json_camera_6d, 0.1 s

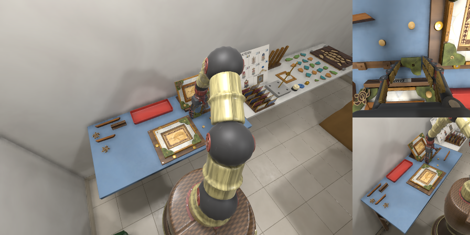R 148 -30 1088, 0 59 81, -90 36 -26, 70. Base. Camera 899, 0 -58 -81
{"arm": {"position": [0.148, -0.030, 1.088], "rotation": [0.440, 0.729, -0.525, -0.898, 0.355, -0.259], "gripper": 0.070}, "base": [0.000, 0.000, 0.000]}

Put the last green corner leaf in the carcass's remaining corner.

{"arm": {"position": [0.147, -0.031, 1.088], "rotation": [0.440, 0.729, -0.525, -0.898, 0.355, -0.259], "gripper": 0.030}, "base": [0.000, 0.000, 0.000]}
